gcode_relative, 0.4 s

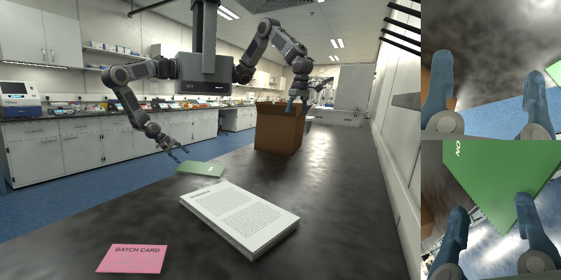R 224 -147 58, 21 73 -65, 19 -68 -71, 46. L 409 314 294, 0 0 -100, 0 -100 0, 72. Base. Camera 1139 -289 356, -93 28 -23, 28 96 4

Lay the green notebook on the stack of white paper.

T1 G91 G1 X-15.2 Y-29.1 Z-14.9 A18.5 B9.2 C-17.2 S46.0
